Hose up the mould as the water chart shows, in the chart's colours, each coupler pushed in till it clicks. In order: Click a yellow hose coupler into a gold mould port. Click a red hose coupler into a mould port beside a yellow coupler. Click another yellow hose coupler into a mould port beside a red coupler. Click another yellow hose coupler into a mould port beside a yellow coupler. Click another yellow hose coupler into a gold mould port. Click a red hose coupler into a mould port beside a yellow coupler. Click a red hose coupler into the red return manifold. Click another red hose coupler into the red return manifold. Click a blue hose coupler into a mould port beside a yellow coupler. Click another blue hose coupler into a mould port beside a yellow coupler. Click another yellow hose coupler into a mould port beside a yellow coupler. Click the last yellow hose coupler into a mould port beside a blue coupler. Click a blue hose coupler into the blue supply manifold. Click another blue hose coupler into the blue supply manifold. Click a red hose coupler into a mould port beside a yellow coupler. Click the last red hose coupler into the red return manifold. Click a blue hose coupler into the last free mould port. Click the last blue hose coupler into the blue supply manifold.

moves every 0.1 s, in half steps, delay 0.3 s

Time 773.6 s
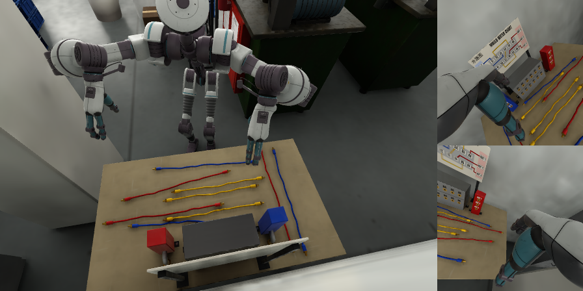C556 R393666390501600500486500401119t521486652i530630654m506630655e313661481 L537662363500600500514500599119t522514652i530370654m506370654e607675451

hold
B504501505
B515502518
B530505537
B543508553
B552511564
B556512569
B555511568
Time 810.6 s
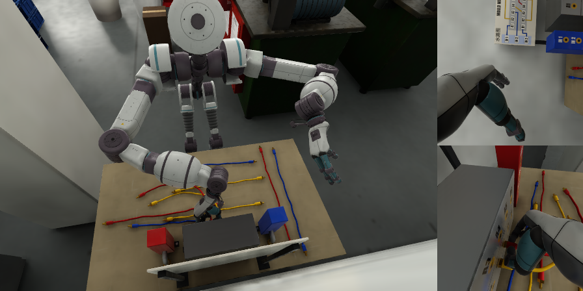C556 R500750311539584461408537488001t523541632i528571635m509555579e399684373 L614669345569549446547526584119t522514652i530370654m506370654e647679487

L454396487460532444500e503490515
L444404495462534442500e502492513
L436410506463534438500e503492517
L428426515467534437500e500492510
L421444522470534433500e502492513
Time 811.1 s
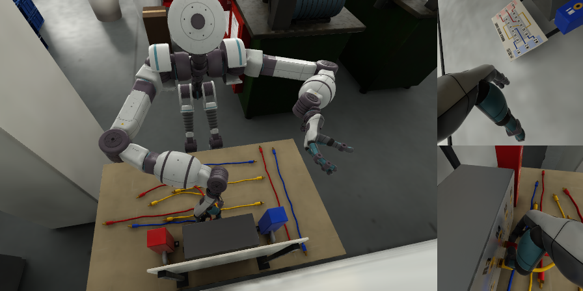C556 R500750311539584461408537488001t523542632i528571635m509555579e399684373 L604644340563491423578515561119t522514652i530370654m506370654e648677492

L418462527473532430500e502492513
L419482531475532428500e500492510
L422502534477530426500
L429524533482528425500
L435542532486526424500e500494508
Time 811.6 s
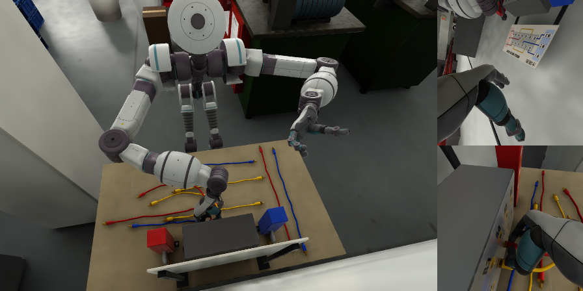C556 R500750311539584461408537488001t523542632i528571635m509555579e399684373 L585627345525448418590481539119t522514652i530370654m506370654e649675496

L447558533490524423500e499494506
L464576530495522422500
L480584529498520422500
L497592526500516425500
L514594523504514427500
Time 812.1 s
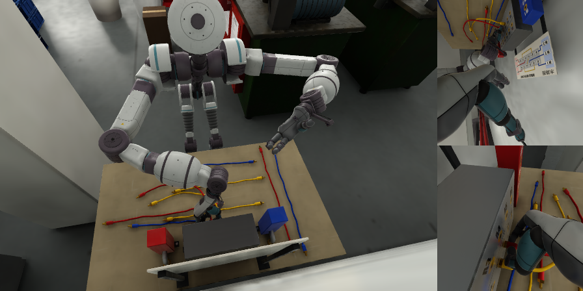C556 R500750311539584461408537488001t523542632i528571635m509555579e399684373 L563636355460441429563427526119t521514652i530370654m506370654e649673499

L531596520508512428500
L545594519509508429500
L560590517511504433500
L570582517512502435500
L578572519514500437500
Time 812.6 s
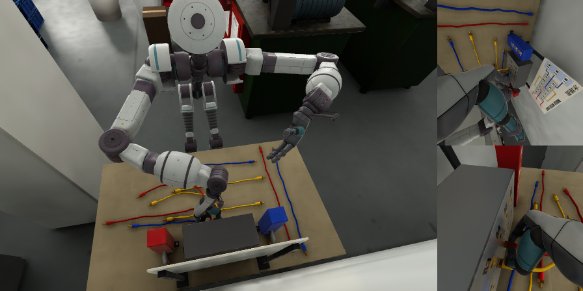C556 R500750311539584461408537488001t523542632i528571635m509555579e399684373 L563662361425482436507402519119t522514652i530370654m506370654e649672502

L584562520515498442500
L586554520516496446500
L588546521516494450500
L585536522515492454500
L581528524514492458500
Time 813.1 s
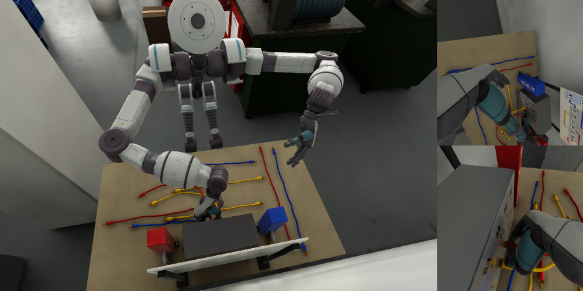C556 R500750311539584461408537488001t523542632i528571635m509555579e399684373 L583684366428531438454411508119t522514652i530370654m506370654e649671505

L575520522514492460500e502492502
L567514521513492464500
L559506521512492468500
L553506520511494474500
L546500517508494477500
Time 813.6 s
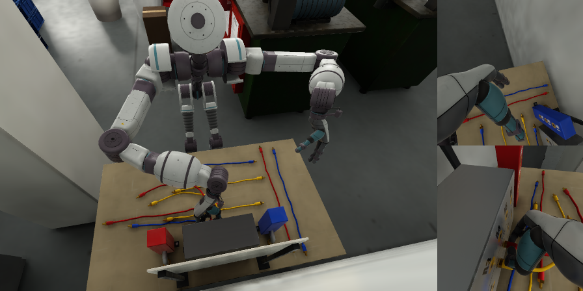C556 R500750311539584461408537488001t523542632i528571635m509555579e399683373 L605693372450563440424435495119t522514652i530370654m506370654e650671507

L538500515506494481500
L528498513505496485500
L520500510504496489500
L513500505503498493500
L506500501
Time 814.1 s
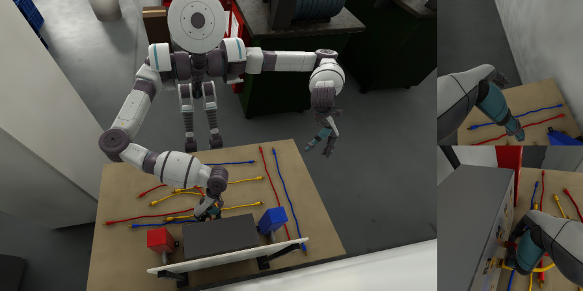C556 R500750311539584461408537488001t523542632i528571635m509555579e399683373 L618695377468576443413453486119t522514652i530370654m506370654e649670508

L502500500
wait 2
Rt502510495i502489494
Rt500501500i500499500
Rt500499500i500501500
hold
Rt500499500
Ri500500499
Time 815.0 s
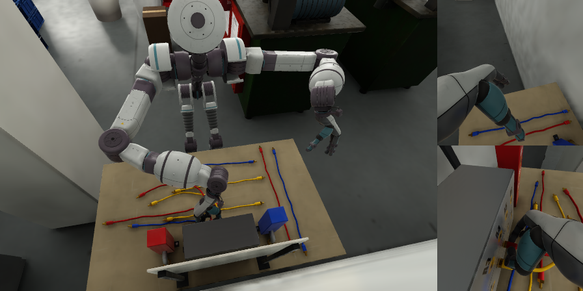C556 R500750311539584461408537488003t523541633i528572636m509555579e399683373 L620695379472578444411457484119t522514652i530370654m506370654e650670508

Rt500495500i499504499
Rt501491502i498511500m500499506
Rt501490500i497513500m500498509
Rt501496500i499507500m500499510
Rt501501499i500501500m500500508
hold
Rt500502500
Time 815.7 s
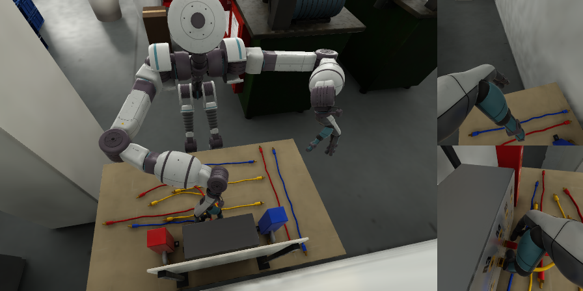C556 R500750311539584461408537488014t523533634i526580635m509554582e400683373 L621695379472578444411457484119t522514652i530370654m506370654e650670508

hold
Rm500500501
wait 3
R498498502
R495492503
R492482511
R488470522
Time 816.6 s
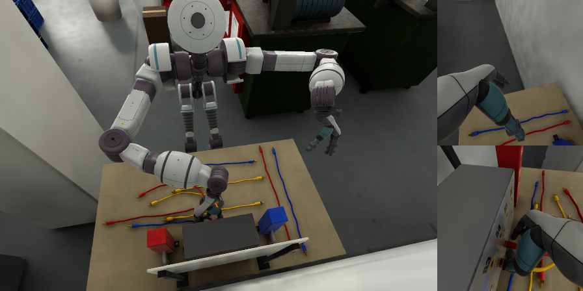C556 R500750311539584461408537488015t524533633i526584635m509554593e400683373 L621695379472578444411457484119t522514652i530370654m506370654e650670508

R489460539500496500500
R495454556500490502500
R511454573499480504500
R528460587497468507500
R549470595496454509500
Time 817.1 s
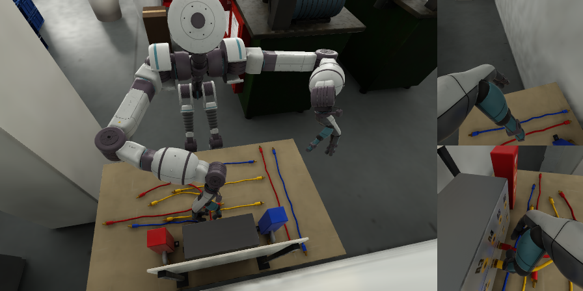C556 R498744316539583461408537487015t524533633i526584635m509554593e396681374 L621695379472578444411457485119t522514652i530370654m506370654e650670508

R565478596493444513500
R574484593491438513500
R579488590490436510500e532472492
R580494584490436508500 Le498496498
R581502576488436508500
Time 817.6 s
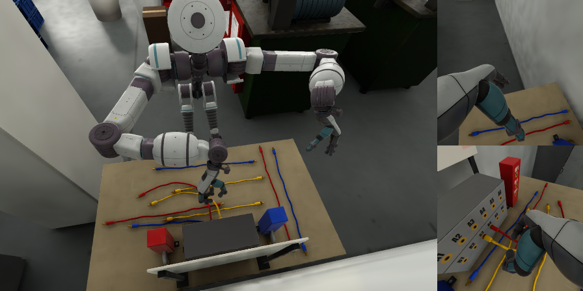C556 R506735338544585471415530457015t524533633i526584635m509554593e394675374 L620695379472578444411457485119t522514652i530370654m506370654e650670508

R583510565487436506500
R586524553487434504500
R588532543487434504500
R589538537485436501500e527516495
R585542534486440497500e529516495
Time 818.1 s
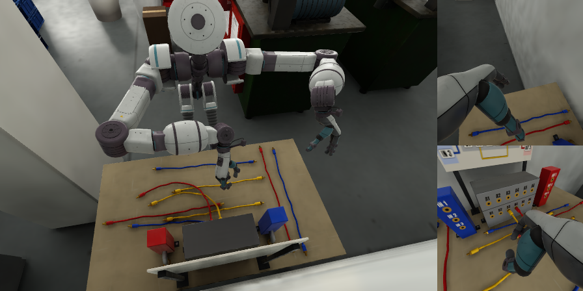C556 R527735359548587488450516415016t524533633i526584635m509554593e403670372 L620695379472578444411457484119t522514652i530370654m506370654e650670508

R577546533487444495500
R562552526491454496500
R546550517493468495500
R527548509497480495500
R512538502
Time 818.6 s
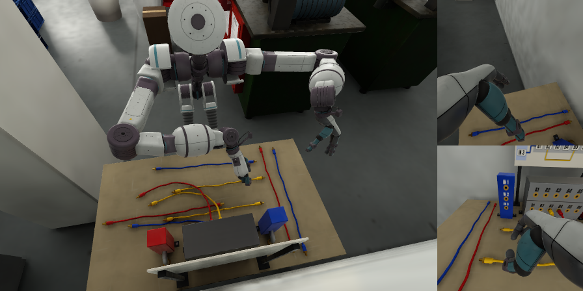C556 R547743369548588503497505400016t524533633i526584635m509554593e412673370 L621695379472578444411457484119t522514652i530370654m506370654e650671507

R502524498
hold
hold
hold
R510508502
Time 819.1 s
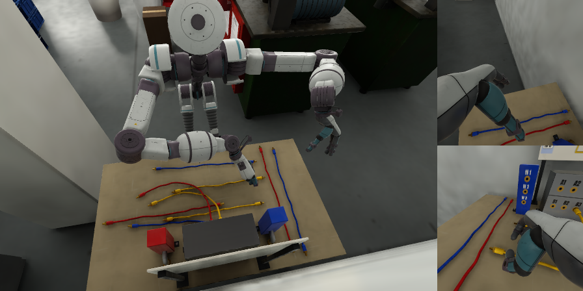C556 R555755373549587509518500402016t524533633i526584635m509554593e414680370 L621695379472578444411457484119t522514652i530370654m506370654e650671508

R522516504
R535528509
R541534508500502500500
R535540509e542528502
R522540504e530526504
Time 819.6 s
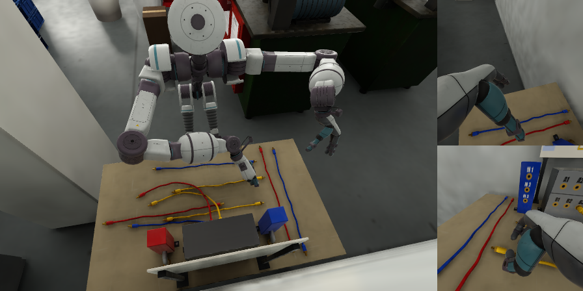C556 R558757374549587509518500402016t524533633i526584635m509554593e416682370 L620695379472578444411457484119t522514652i530370654m506370654e650671508

R510532502e514520503
R502524500e506520503
Re500506500
R498506500t500499501
Rm500501500
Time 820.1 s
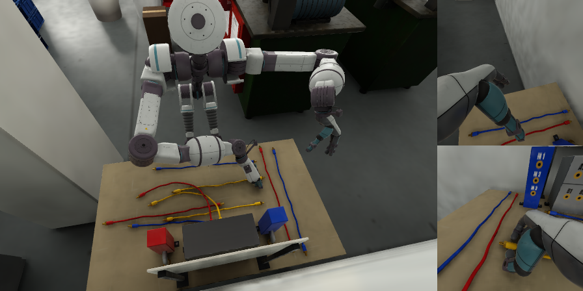C556 R564766375549587509517500401015t524533633i526584635m509554593e425689371 L621695379472578444411457484119t522514652i530370654m506370654e650670508

hold
hold
hold
Ri500500501
Rt499498502
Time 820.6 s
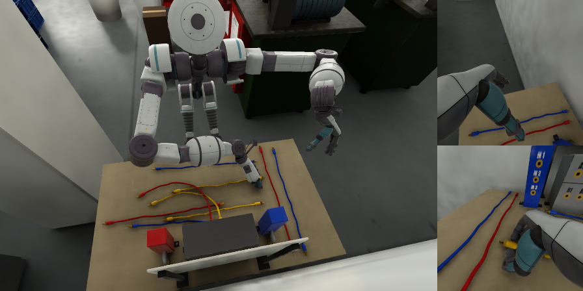C556 R564766375549587509517500401015t525533633i526584635m509555593e425689371 L620695379472578444411457485119t522514652i530370654m506370654e650670508

R498502500t499502501i500497501
R496500497t499504500i500495500
R494498497t499504500i500495500
Ri501495500
Rt500502500i501495500
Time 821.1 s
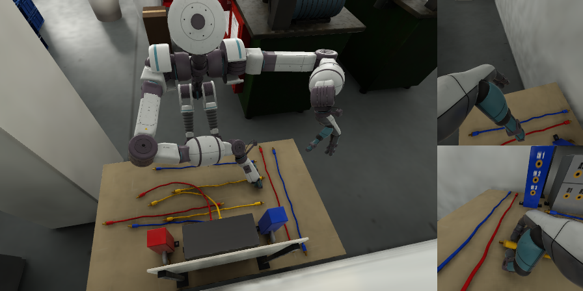C556 R564766375549587509517500401014t525534633i526582636m509555593e425689371 L620695379472578444411457485119t522514652i530370654m506370654e649670508

Rt500502500i501495500
Rt500502500i500495500
Rt500503500i500495500
Rt500499499i500499499
Rt501507497i502493496m500499498
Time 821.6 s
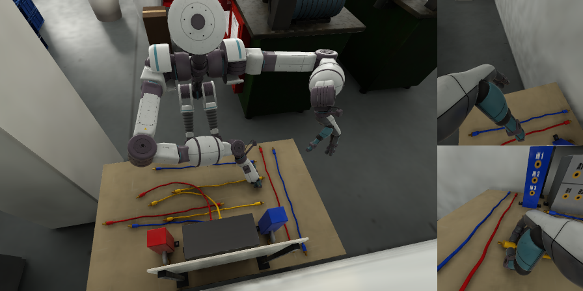C556 R563766375549587509517500401006t524539633i527574636m509555593e424689371 L621695379472578444411457485119t522514652i530370654m506370654e649670508

Rt502515493i503487492m500499496
Rt502520490i503483489
R500496500i503483490m500500496
R500488500t503520491i502482490m500500496
R502474500m500500496
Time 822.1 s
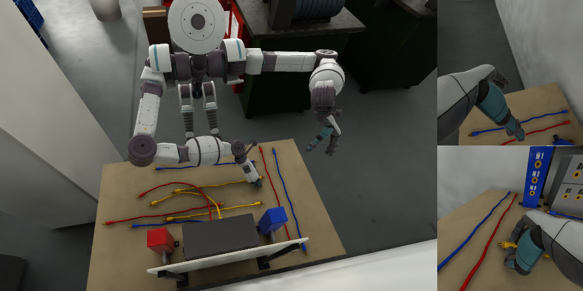C556 R563766375549587509517500401001t524541632i528571635m509554590e424689371 L621695379472578444411457484119t522514652i530370654m506370654e649670508

R506460499502502498500m500500496
R517440495504506499500m500500496
R530420491509508498500
R547404491513512496500m500500497e533446496
R559396489518516493500e545448498
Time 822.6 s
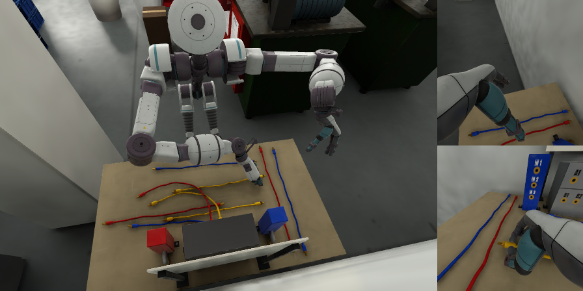C556 R564760375550586509516501401001t523542633i527571635m509554584e424686370 L620695379472578444411457485119t522514652i530370654m506370654e649670508

R567390488520516492500m500501498e553452502
R570388485520516492500e552456504
R570388485520518490500e556456507
R570390487520518490500e560464507
R570388487519516487500e557466509
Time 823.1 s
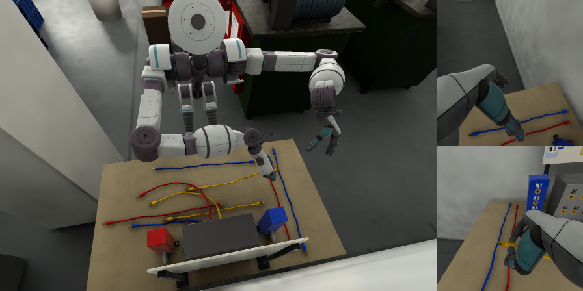C556 R578734372556582514504515401001t523542633i527571635m509555580e433675370 L621695379472578444411457484119t522514652i530370654m506370654e650670508

R570390487519516487500e559468511
R572384485517516485500e558460515
R572390487517516487500e564466516
R566392486515516487500e560468517 Le500500498
R558404486515516487500e552466518 L498506502502500500500
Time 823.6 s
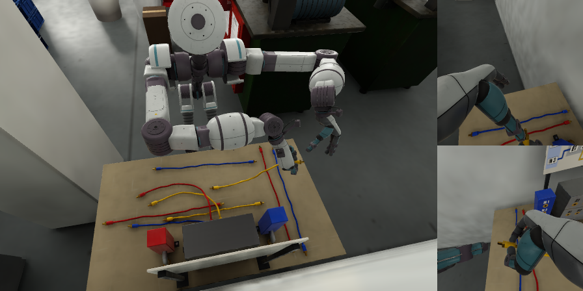C556 R597705369566573519492532406001t523542633i527571635m509555579e447665372 L621695379472578444411457484119t522514652i530370654m506370654e649670508

R536416484512520488500e531438518 Lt499505498e500490498
R495456481510522492500e499448508 Lt499501500
R453488477505526497500e466466498 Le500504500
R415518474502528502500
R391544471501530506500
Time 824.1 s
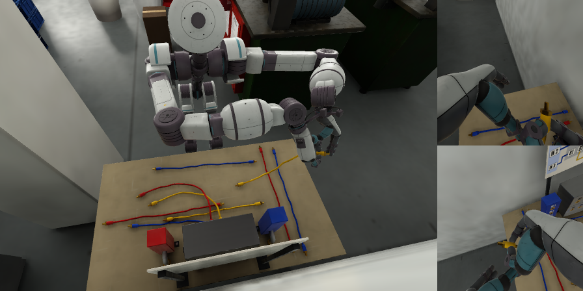C556 R610681365576563517482546413001t523542633i527571635m509555579e460654377 L621695379472578445411457484119t522514652i530370654m506370654e649669508

R384548470500530508500 L500496498
R379554471502530511500
R381554473502530511500
R381556473502530511500
R381556471502530511500e428506494
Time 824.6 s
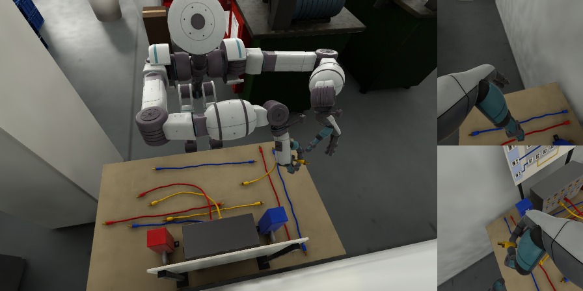C556 R587688357576564499460546421001t523542633i527571635m509555579e446651374 L620695379472578444411457484119t521514652i530370654m506370654e649670508

R379556471504530511500e427508496
R379554471504532509500e431508499
R379556471504532509500
R381554471504530509500
R381556471506530511500
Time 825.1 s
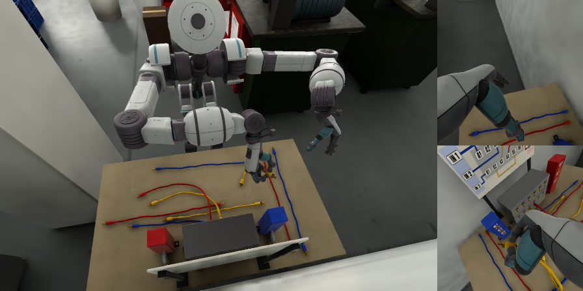C556 R556702350569570481437544436001t523542633i527571635m509555579e426653372 L621695379472578444411457484119t521514652i530370654m506370654e649670508

R381556471506530509500
R381558471506530509500e435520508
R381560471506530509500e437520510
R385562472507530507500e435526512
R389564471507530507500e439528513
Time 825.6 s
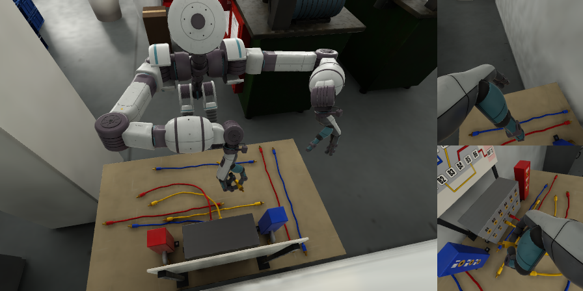C556 R526715341557575467420542457001t523542633i527571635m509555579e407658372 L621695379472578444411457484119t521514652i530370654m506370654e649670508

R393576472507528507500e447536512
R404572470505526507500e451530513
R421570465505522505500
R443564457506516503500t505519490m500501499
R469558451504510503500
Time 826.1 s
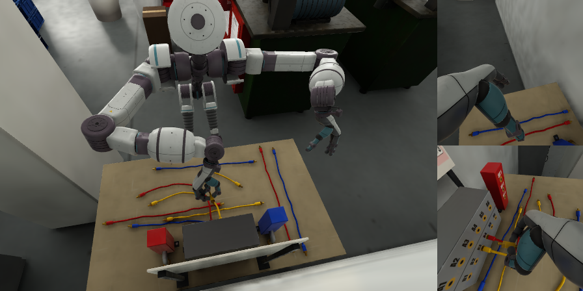C556 R497733334543580458410539481001t523542633i527571635m509555579e390665375 L621695379472578444411457484119t521514652i530370654m506370654e649670508

R490546447
R503532452
R505522460
R505510472
R503504482
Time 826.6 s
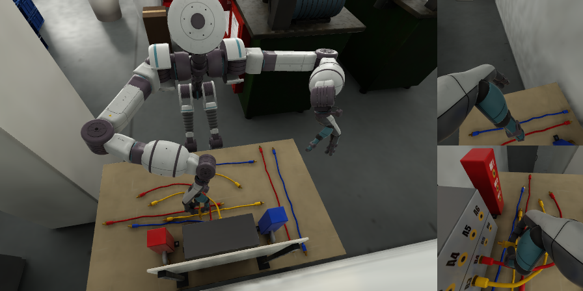C556 R486747322537582456408538492002t524542633i527571635m509556579e386673377 L621695379473579445411458484119t521514652i530370654m506370654e649669508

R501500492
hold
R500500500
hold
hold
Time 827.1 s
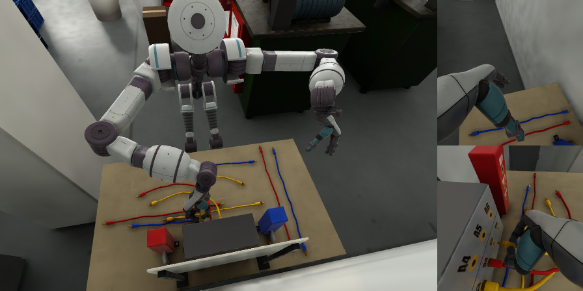C556 R487749316537582456408537492002t524542633i527571635m509556579e388675376 L621695379473579445411458484119t521514652i530370654m506370654e649669508

R503498494
R506498489502498500500
R507498487
R506500491
R503502494
R501504496
R499506496
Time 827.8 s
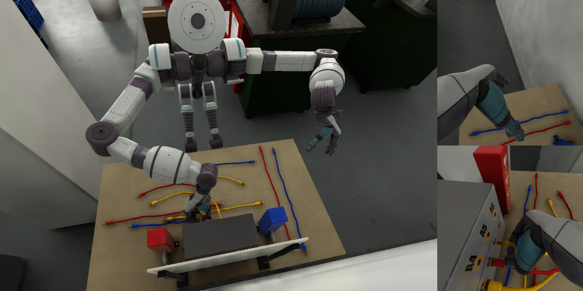C556 R488749314537582457408537491002t524542633i527571635m509556579e389675375 L621695379473579444411458484119t521514652i530370654m506370654e649669508

R499506496
R501502496
R501500494
R501498492
R501500492
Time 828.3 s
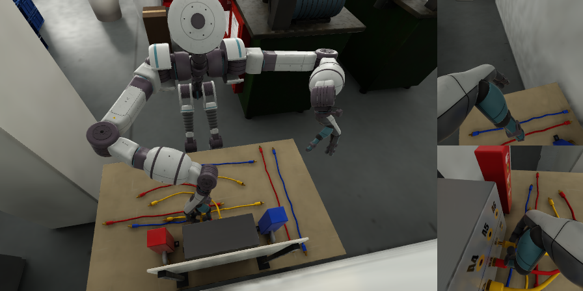C556 R488750313537582457408537491002t524542633i527571635m509556579e390675375 L621695379472578444411457484119t521514652i530370654m506370654e649669508

hold
hold
R502500490
R503500484
R504500480
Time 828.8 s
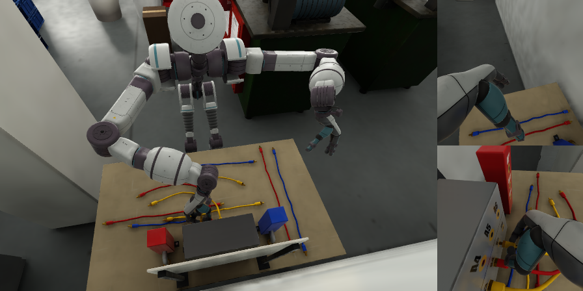C556 R488750313537582457408537491002t524542633i527571635m509556579e390675375 L621695379472578444411457484119t521514652i530370654m506370654e649669508

R504500478
R503498476
R503496476t504519491i504481489
R503498482
R503502482
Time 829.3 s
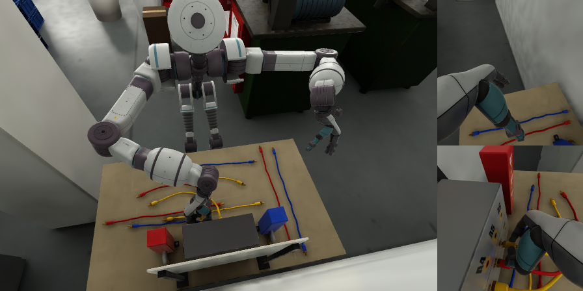C556 R489750311537582457408537491002t523542632i527571635m509556579e391675375 L620694379473578444411458484119t521514652i530370654m506370654e649669508

R501506482
R501510482
R503510482
R505508483
R505504483
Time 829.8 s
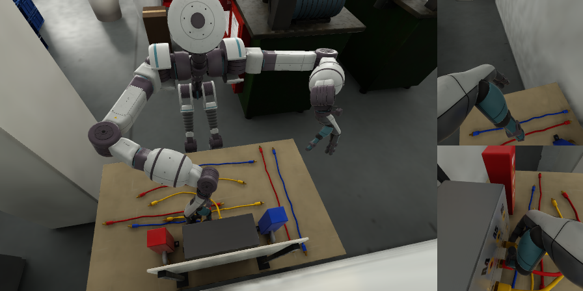C556 R489749309537582457408538491001t521542632i527571635m509556579e392675375 L620694379473578444411458484119t521514652i530370654m506370654e649669508

R505500485e504490499
R502502488
R501504494
R500504498
R500504500
hold
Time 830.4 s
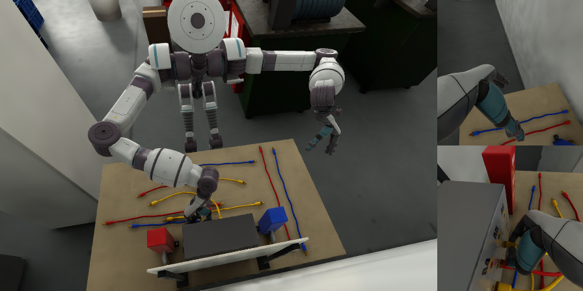C556 R489749309537582457408538491001t521542632i527571635m509556579e392674375 L620694379473578444411458484119t521514652i530370654m506370654e649669508

hold
hold
Li499500500m500508500
Li496500500m500539493
Li494500499m501567467
Li493500499m502560446
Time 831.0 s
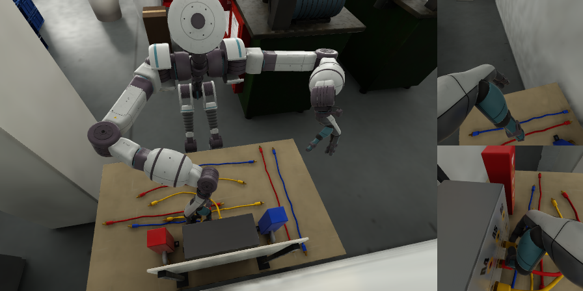C556 R489749310537582457408537491001t522542632i527571635m509556579e392674375 L621695379472578444411457484119t521514652i530370654m506370654e649669508

Li497499499m499533454
Li497498499m501510473
Li498500500m501502489
hold
hold
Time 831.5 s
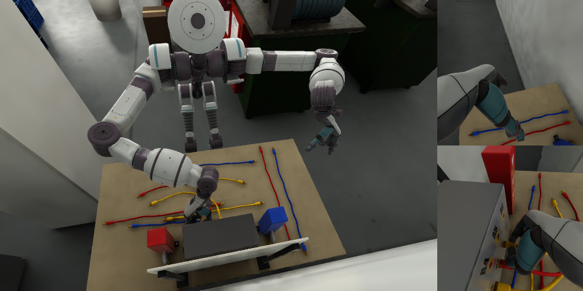C556 R489749310537582457408537491001t522542632i527571635m509556579e392674375 L621695379473578444411457484086t521514652i523370653m507445601e649669508

hold
R500500500
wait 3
Rt503516492i503484491 Lt500494501i500501500
Rt501507497i501493497 Lt500491501i500504501
Rt499500500i499500500 Lt500489501i500507502
Rt500499500 Lt500489500i500509501
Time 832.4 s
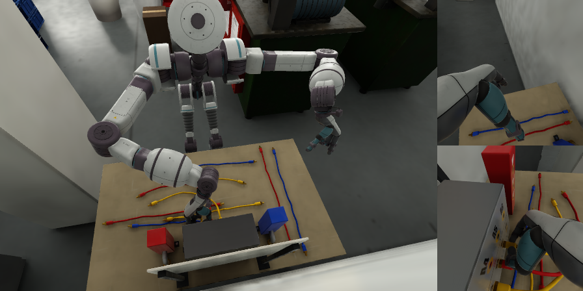C556 R489749310537582457408537491001t522542632i527571635m509556579e392674375 L621695379472578444411457484085t521513652i521371653m508446593e649669508

Rt500499500i499500500 Lt500489500i500510501
Rt501499500i500500499 Lt500489500i500510500
R500502498t500498499i499502499 Lt500491499i500510500
Rt501494501i499507499m500499503 Lt501490494i500510500
Rt502489502i498513500m500498508 Lt502489487i500510495
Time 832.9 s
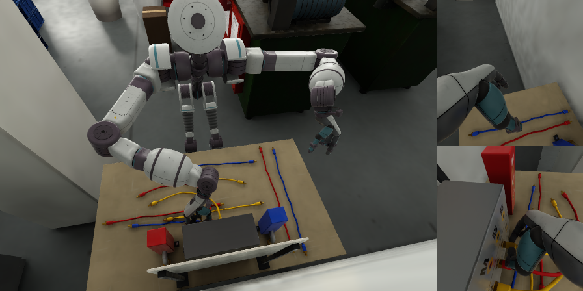C556 R489749310537582457408537491004t522540633i527573636m509556579e392674375 L621695379472578444411457484063t521497653i521382655m508446593e649669508

Rt502493501i499510500m500498509 Lt502489482i501510489
Rt501498500i499504500m500499509 Li502510484
Rt501502499m500500506 Lt501494493i503509486
Ri500499500m500501504 Lt500494498i502509492
Lt500495499i501509497
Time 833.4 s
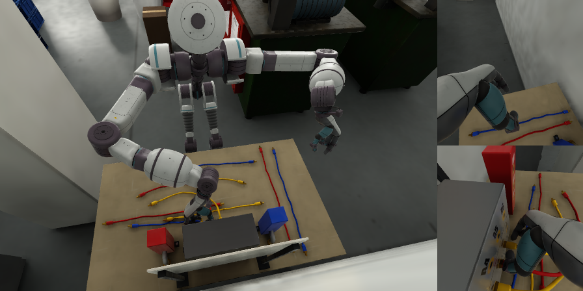C556 R489750309537582457408537491018t523531634i525584635m509554586e392674375 L621695379472579445411457484035t523479640i522400649m508446593e649669508

Li500503499
Rm500500501 Lt500496500i500503500
Lt501501500i501506499m500500499
Li500501500
Lt500499500i500501500
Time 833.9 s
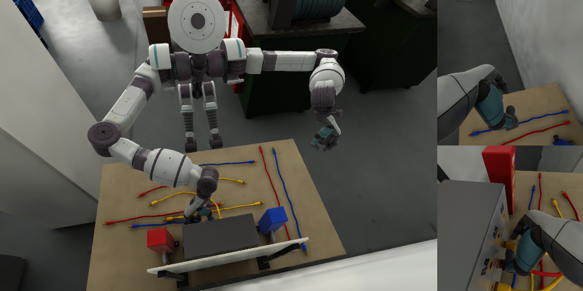C556 R489750309537582457408537491017t524532633i525584635m509554592e392674375 L621695379472578444411457484021t524471633i525414635m508446593e649669508

Lt500496499i500503499
Lt501490497i502510496m501500497
Lt500499500i500499500m500500501
hold
Lm500500502
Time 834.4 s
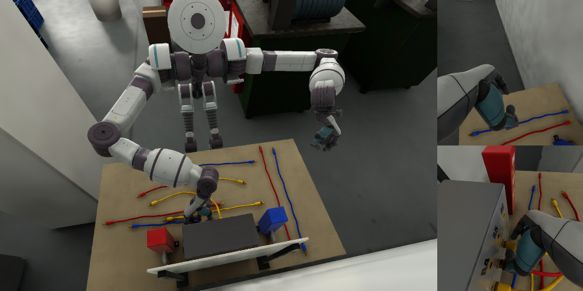C556 R489750309537582457408537491016t524533633i525584635m509554593e392674375 L621695379472579444411457484018t524470633i526417635m508446592e649669508

hold
hold
hold
R500496502 L490504500500496498500
R497492506 L476512497501492496500
R491480515 L452526495501484492500
